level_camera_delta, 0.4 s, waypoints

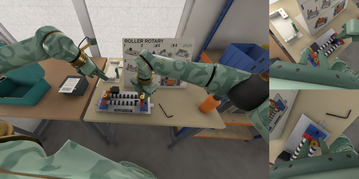R 43 407 299, 1 100 1, 71 0 -71, 33. L -151 309 354, 41 87 28, 58 -1 -81, 32. Base. Head 20 49. Camera 488, 0 76 65, 100 0 0

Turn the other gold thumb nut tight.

R496499502499395499500 L500500500500500500500 E500500
